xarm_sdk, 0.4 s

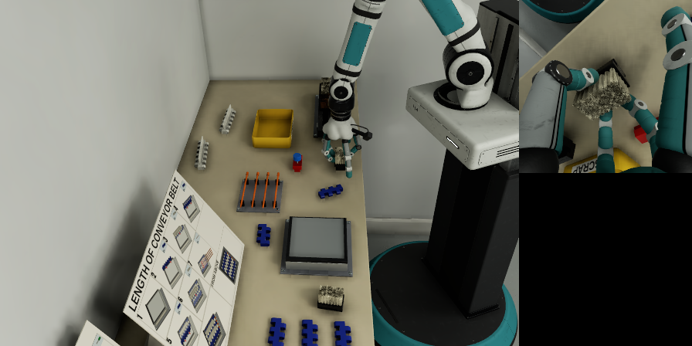R 351 -153 37, 1 0 -100, 91 -41 0, 31, tips 0 -26 146, 89 -29 145, 13 18 145, -13 18 145, -89 -29 145. Base. Camera 942 1064 1056, -20 -75 -62, -95 31 -6
arm.set_servo_cartesian([351.4, -153.4, 36.8, 179.8, -0.2, 65.5])
arm.set_gripper_position(165)
arm.move_thumb(0.0, -26.4, 146.3)
arm.move_index(89.3, -29.2, 145.3)
arm.move_middle(12.9, 17.8, 144.9)
arm.move_ring(-12.7, 17.5, 144.9)
arm.move_little(-88.7, -28.7, 145.0)
base.move(0.0, 0.0, 0.0)

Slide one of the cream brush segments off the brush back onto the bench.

arm.set_servo_cartesian([351.3, -153.8, 36.2, 179.8, -0.2, 65.8])
arm.set_gripper_position(184)
arm.move_thumb(0.0, -28.9, 146.1)
arm.move_index(89.8, -29.4, 145.0)
arm.move_middle(12.9, 18.8, 145.0)
arm.move_ring(-12.7, 18.5, 144.9)
arm.move_little(-89.0, -28.4, 145.5)
base.move(-0.1, 0.1, 0.0)
